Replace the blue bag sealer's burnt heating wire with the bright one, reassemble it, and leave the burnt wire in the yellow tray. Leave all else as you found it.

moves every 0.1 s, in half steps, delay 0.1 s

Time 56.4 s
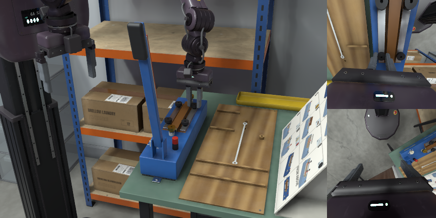C527 R442590460500600500572500570110e390472427 L521649543500600500404500528022e504529596

L497498501500384500500
L497498501500384500500
L497498501500384500500
L497498501500384500500e498510503
L497498501500384500500
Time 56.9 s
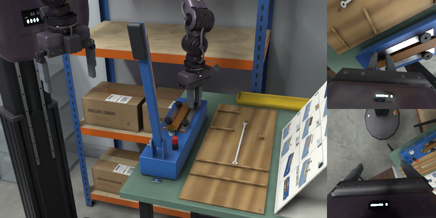C527 R442590460500600500572500570110e390472427 L521649543500600500433500426022e504529596

L497498501500384500500
L497498501500384500500
L497498501500384500500
L497498501500384500500
L497498501500384500500
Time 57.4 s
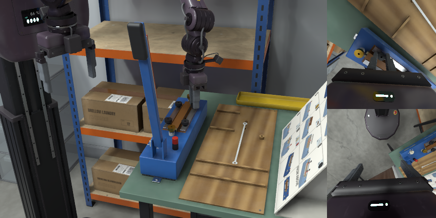C527 R442590460500600500572500570110e391472427 L521649543500600500538500407022e504530596

L497498501500382500500
L497498501500382500500
L497498501500384500500
L497498501500384500500
L497498501500384500500
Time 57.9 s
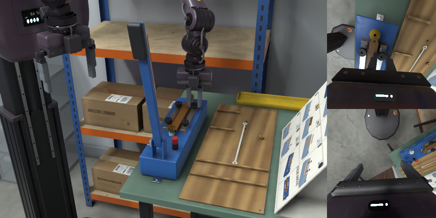C527 R442590460500600500572500570110e391472427 L521649543500600500600500494022e504530596

L497498501500384500500e498508503
L498498499500384500500
L498498499500384500500
L497498501500384500500
L497498501500388500511
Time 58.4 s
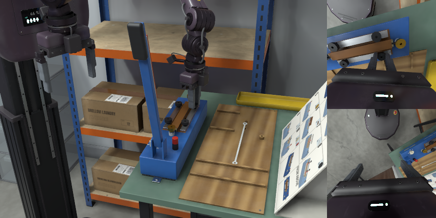C527 R442590461500600500572500570110e391472427 L521649543500600500549500587022e503531597

L497498501500406500500
L497498501500434500500
L497498501500490500500
L498498499500544500500
L498498499500584500500
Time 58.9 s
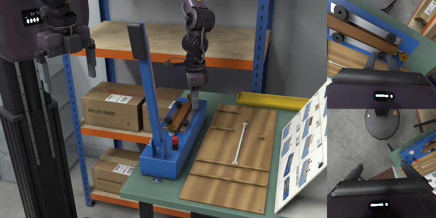C527 R442590461500600500572500570110e391472427 L521649543499600500500500600033e503531597

L496498500500606500500
L496498500500614500500
L497498501500616500500
L498498499498616499500e498504503
L497498501498616499500
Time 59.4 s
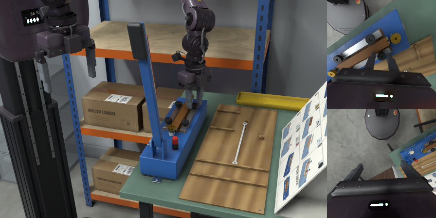C527 R442590460500600500572500570110e391472427 L521649543499600500586501551033e504531596

L498498499501616498500
L497500501501616498500
L498498499500616500500
L497498501500616500500
L497498501500616500500
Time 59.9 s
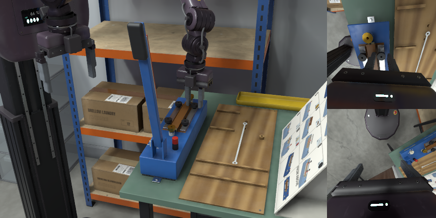C527 R442590460500600500572500570110e391472427 L521649543500600500583500445033e504531596

L497498501500616500500
L497498501500616500500
L498498499498616499500
L496498500498616499500e499504502
L496498500500616500500
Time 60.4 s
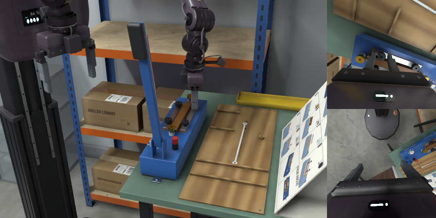C527 R442590460500600500572500570110e391472427 L521649543500600500486500401033e504530596

L498498499500616500500
L497500501500616500500
L498498499500616500500
L498498499498616499500
L497498501498616499500
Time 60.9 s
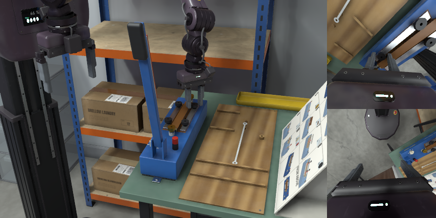C527 R442590460500600500572500570110e391472427 L521649543500600500405500470033e504530596

L497498501500616500480
L497498501500616500500
L497498501500608500500
L497498501500566500500
L497498501500522500500
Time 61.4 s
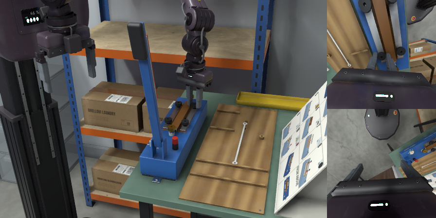C527 R442590460500600500572500570110e391472427 L521649543500600500426500567023e504529596

hold
hold
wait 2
L497498501500450500500e499508502
L497498501500400500500
L497498501500386500500
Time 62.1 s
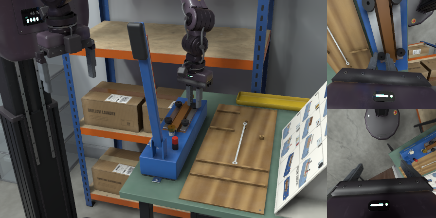C527 R442590460500600500572500570110e391472427 L521649543500600500412500548022e504529596

L497498501500384500500
L497498501500384500500
L497498501500384500500
L497498501500384500500
L497498501500384500500
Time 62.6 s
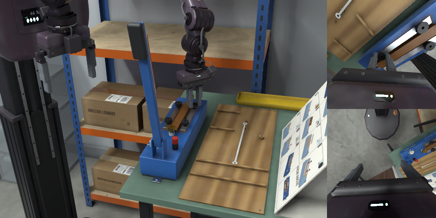C527 R442590460500600500572500570110e391472427 L521649543500600500418500442022e504529596

L497498501500384500500e499510502
L497498501500384500500
L497498501500384500500
L497498501500384500500
L497498501500384500500
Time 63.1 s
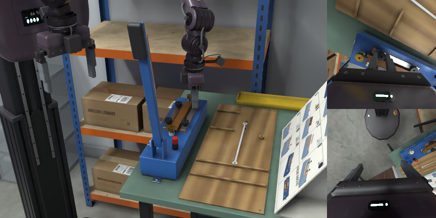C527 R442590460500600500572500570110e391472427 L521649543500600500516500401022e504530596

L497498501500384500500
L497498501500384500500
L497498501500384500500
L497498501500384500500
L497498501500382500500
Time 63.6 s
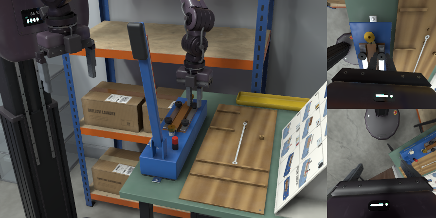C527 R442590460500600500572500570110e391472427 L521649543500600500596500472022e503530596

L497498501500384500500
L497498501500384500500e498508503
L497498501500384500500
L497498501500384500500
L497498501500384500500
